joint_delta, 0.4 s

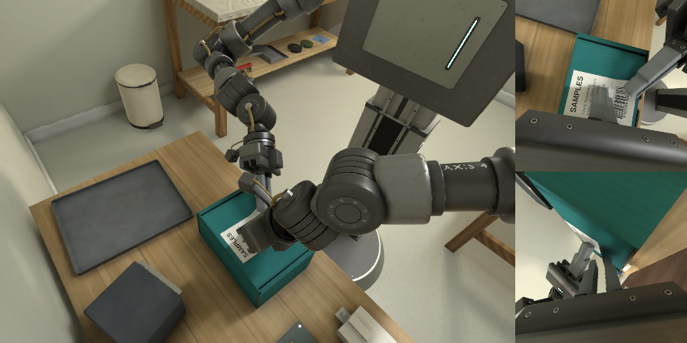R joints 37 37 -61 120 -20 -36 2, 520 -41 957, 59 70 -42, -64 8 -77, 13. L joints 94 9 -116 79 -38 21 -110, 572 -25 948, -6 -50 -87, -99 13 0, 0. Torso joints 781. Base. Camera 815 157 1468, -52 -40 -75, -68 73 8

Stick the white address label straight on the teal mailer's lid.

R503570514588473487557515 L501500501502498500502500
